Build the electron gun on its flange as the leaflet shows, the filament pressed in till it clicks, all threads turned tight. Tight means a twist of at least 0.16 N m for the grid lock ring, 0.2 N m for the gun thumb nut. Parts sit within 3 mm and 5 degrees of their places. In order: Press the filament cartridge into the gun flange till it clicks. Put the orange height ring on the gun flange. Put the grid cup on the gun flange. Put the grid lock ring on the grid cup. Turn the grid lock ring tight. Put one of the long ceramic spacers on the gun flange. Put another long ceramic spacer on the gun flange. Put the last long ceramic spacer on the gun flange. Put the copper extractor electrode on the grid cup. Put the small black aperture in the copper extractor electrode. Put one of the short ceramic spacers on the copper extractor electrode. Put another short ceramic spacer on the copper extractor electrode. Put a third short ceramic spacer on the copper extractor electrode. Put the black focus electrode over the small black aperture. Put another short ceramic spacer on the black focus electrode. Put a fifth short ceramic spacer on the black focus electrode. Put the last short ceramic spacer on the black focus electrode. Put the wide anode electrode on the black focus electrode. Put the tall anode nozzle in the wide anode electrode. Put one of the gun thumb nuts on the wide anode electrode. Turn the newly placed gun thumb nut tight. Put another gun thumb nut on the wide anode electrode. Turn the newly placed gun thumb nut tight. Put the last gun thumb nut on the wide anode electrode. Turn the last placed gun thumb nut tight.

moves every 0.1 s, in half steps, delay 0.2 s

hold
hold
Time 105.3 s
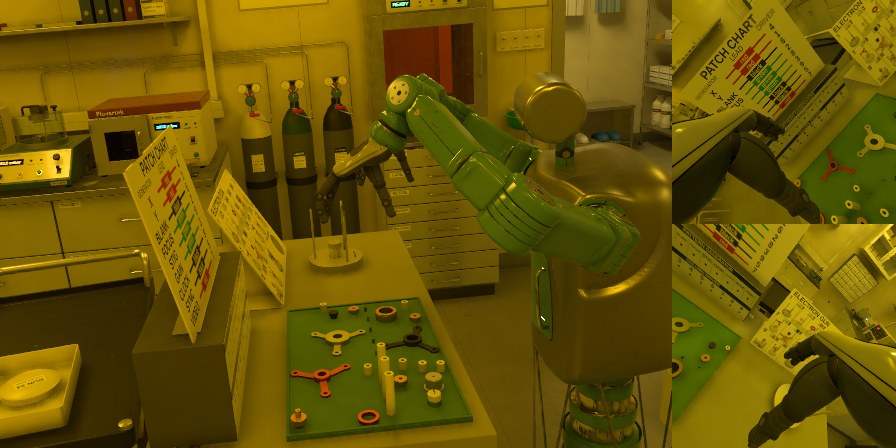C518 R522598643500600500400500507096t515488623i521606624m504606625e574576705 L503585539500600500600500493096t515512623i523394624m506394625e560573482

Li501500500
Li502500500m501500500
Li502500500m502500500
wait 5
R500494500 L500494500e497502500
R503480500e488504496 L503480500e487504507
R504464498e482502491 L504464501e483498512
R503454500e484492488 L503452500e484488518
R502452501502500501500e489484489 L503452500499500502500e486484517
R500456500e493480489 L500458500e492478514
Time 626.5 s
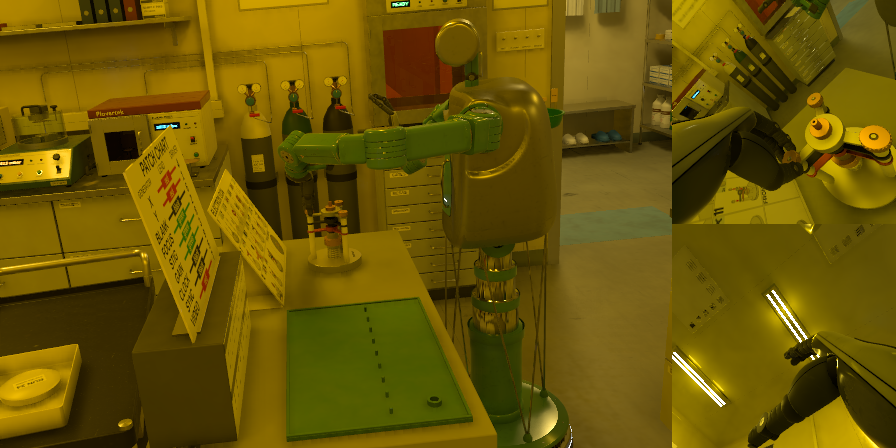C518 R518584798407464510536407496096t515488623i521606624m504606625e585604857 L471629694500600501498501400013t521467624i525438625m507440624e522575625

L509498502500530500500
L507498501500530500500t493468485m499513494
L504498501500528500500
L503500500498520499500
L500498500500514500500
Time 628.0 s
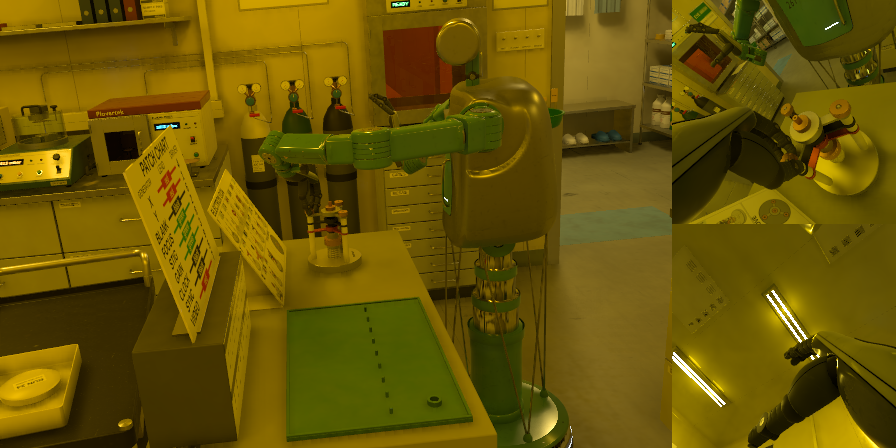C518 R519584798407463510536407496096t515488623i521606624m504606625e585604857 L472629694500600501445501417010t523465623i524441624m504439625e514578639

L500498503t485470485i497513495m501516491
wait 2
Lt490476490i498510497m501513495
Lt495492498i500503499m501504499
Lt500501500i500499500m500499500
L499498502t499501500
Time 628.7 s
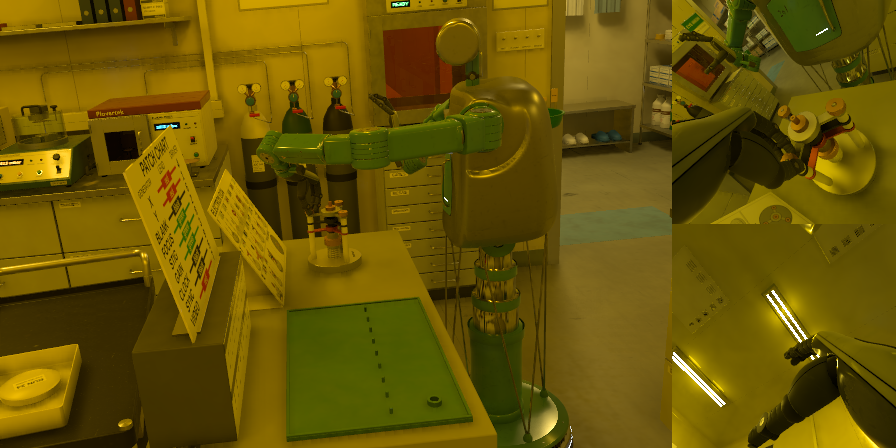C518 R519584798407463510536407496096t515488623i521606624m504606625e585604857 L472629694500600501443501418011t524466624i524440625m504439625e514578639

Lt498501500i500498500m500498500
L499496502t498502500i500498500m500498500
L500484500t497506500i500494500m500494500
L506468499499498502500t493514500i500488501m501488500e502480491
L522458495499488502500t491519500i500483501m501484500e516472464
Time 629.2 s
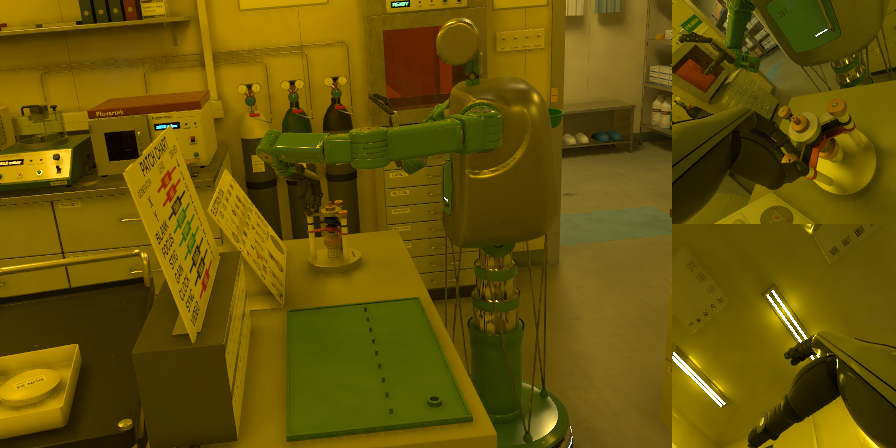C518 R519584798407463510536407496096t515488623i521606624m504606625e585604857 L472626695500600501442501419023t523472624i524434625m504434625e514577640

L539456490500474500500t494517500i500483500m502484500e532470436
L550454486501466498500i500490500m501490500
L555458485501466498500t499504500
L554458486501466498500
L554458486501464498500
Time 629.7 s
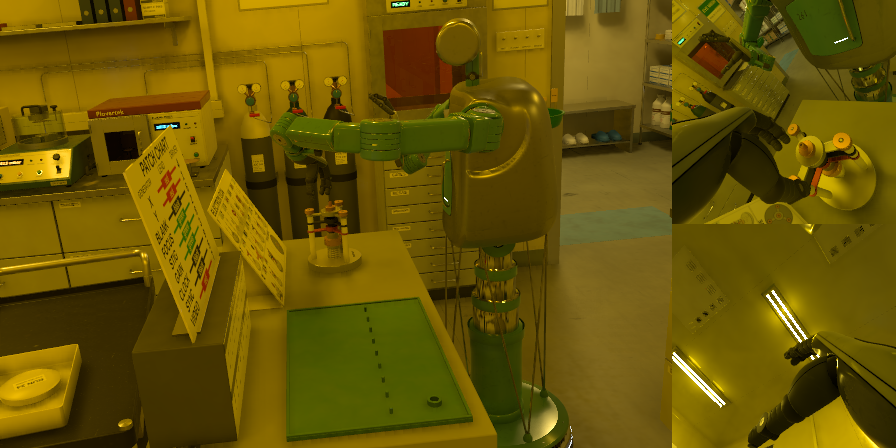C518 R519584798407463510536407496096t515488623i521606624m504606625e585604857 L483615692499600500464500407060t516491624i524416625m506416625e522570625

L554458486501464498500
L554458486498466499500
L550462488498468499500
L541468489501472498500
L530476491501480498500
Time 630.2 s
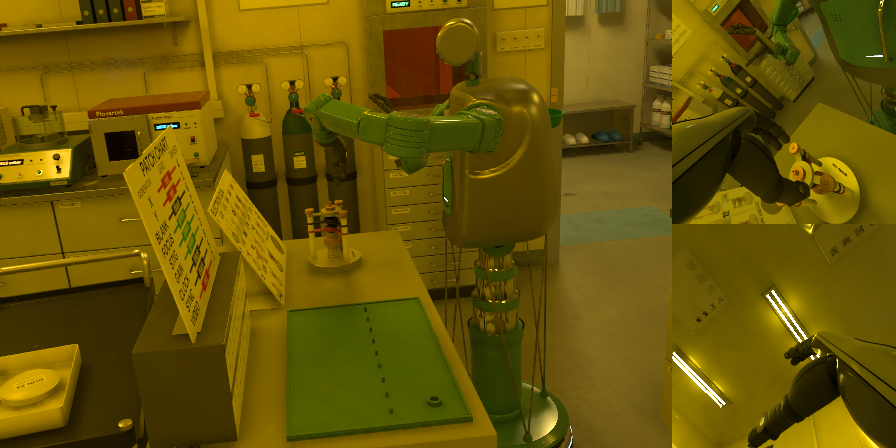C518 R519584798407463510536407496096t515488623i521606624m504606625e585604857 L496605689499600500493500400060t516491624i524416625m506416625e536566610

L519486495501488498500e520490488
L508494499500494500500
hold
hold
hold
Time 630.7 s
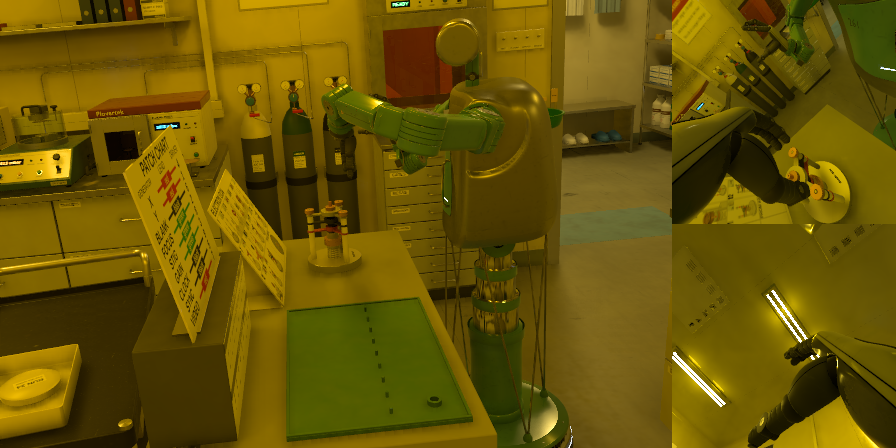C518 R519584798407463510536407496096t515488623i521606624m504606625e585604857 L501601688500600500504500400060t516491624i524416625m506416625e541565607

hold
hold
hold
hold
hold
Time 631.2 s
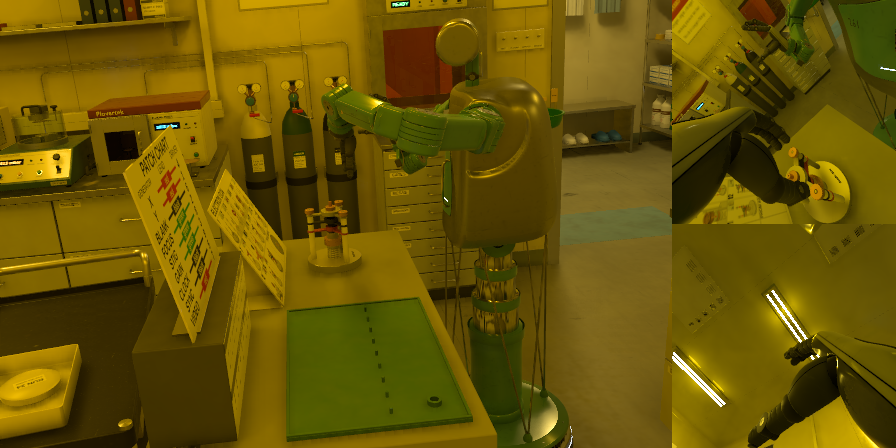C518 R519584798407463510536407496096t515488623i521606624m504606625e585604857 L501601688500600500504500400060t516491624i524416625m506416625e541565607

hold
hold
hold
hold
hold
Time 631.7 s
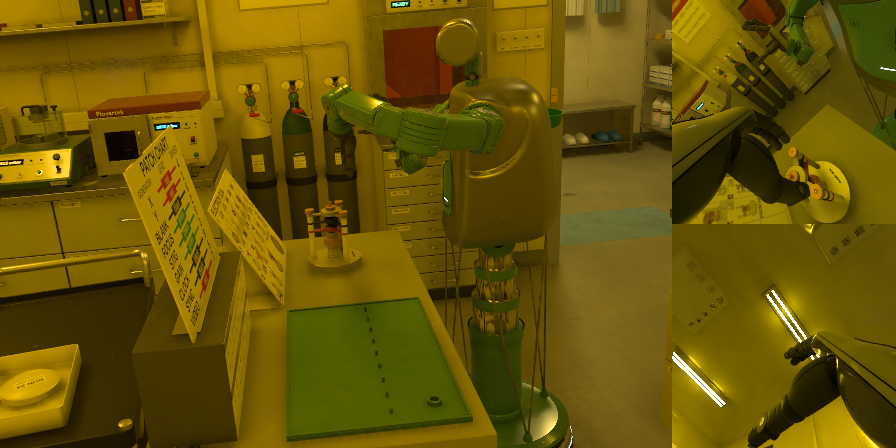C518 R519584798407463510536407496096t515488623i521606624m504606625e585604857 L501601688500600500504500400060t516491624i524416625m506416625e541565607

done
